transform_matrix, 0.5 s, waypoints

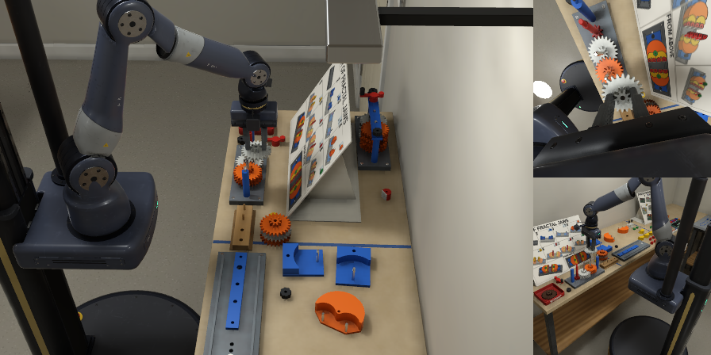R 428 189 965, 1 0 -100, 100 -3 1, 30. Base. Camera 527 -1120 2022, -4 75 -67, 100 4 -2
matrix: 0.026 1.000 0.006 0.428 1.000 -0.026 0.000 0.189 0.000 0.006 -1.000 0.965; gripper: 0.030
base: 0.000 0.000 0.000

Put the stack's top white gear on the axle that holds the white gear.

matrix: 0.071 0.997 0.004 0.402 0.997 -0.071 0.002 0.268 0.002 0.004 -1.000 0.957; gripper: 0.020
